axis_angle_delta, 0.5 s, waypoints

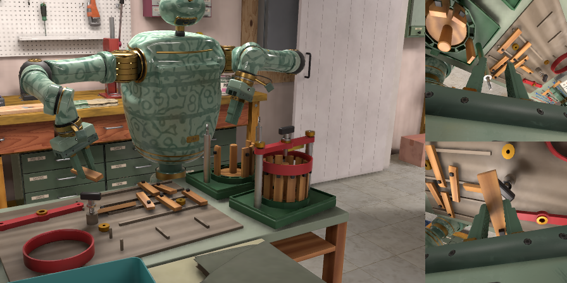R 383 -536 162, -3 30 -95, 15 -94 -30, 24. L 444 -65 251, -3 -35 -94, 37 -88 31, 32. Base. Camera 1511 -1031 570, -74 62 -26, 64 77 1

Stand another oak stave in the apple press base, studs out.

right position: 1.6 9.0 3.0; rotation: 0.22 0.38 -0.90 36.3; gripper: 0.0
left position: -0.9 -5.8 1.8; rotation: -0.11 0.44 0.89 60.6
base: 0.0 0.0 0.0
